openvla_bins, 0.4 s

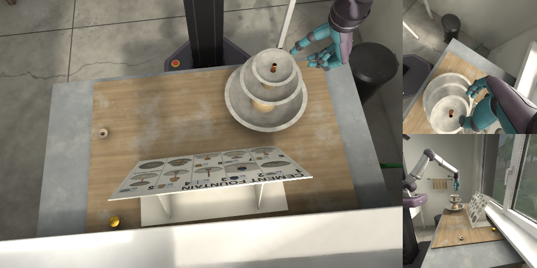R 245 -185 683, -56 25 79, 83 23 51, 46, tips 15 14 125, 23 75 125, 7 76 125, -10 40 66, -21 39 59. Base. Camera 871, -6 -34 -94

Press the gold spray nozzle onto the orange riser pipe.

108 144 115 111 162 172 106 127 129 128 128 130 128 128 129 128 127 128 129 128 128 129 128 128 128
